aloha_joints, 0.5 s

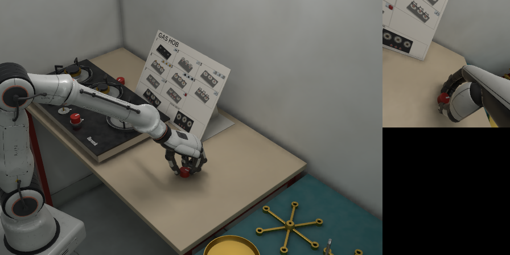R joints 33 2 126 -25 21 22, 504 -291 29, -1 1 -100, 73 -69 -2, 26, tips 22 44 176, 34 91 178, 8 91 177, -14 58 83, -30 58 75. Torso joints 367. Base. Camera -591 -940 1187, 69 39 -61, 49 -87 0
[0.577, 0.027, 2.193, -0.440, 0.365, 0.389, 0.19, 0.022, 0.044, 0.176, 0.034, 0.091, 0.178, 0.008, 0.091, 0.177, -0.014, 0.058, 0.083, -0.030, 0.058, 0.075, 0.367, 0.000, 0.000, 0.000]

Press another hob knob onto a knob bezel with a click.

[0.545, -0.105, 2.249, -0.114, 0.428, -0.097, 0.08, 0.025, 0.077, 0.163, 0.031, 0.072, 0.172, 0.008, 0.074, 0.170, -0.014, 0.060, 0.080, -0.030, 0.059, 0.072, 0.367, 0.000, 0.000, 0.000]
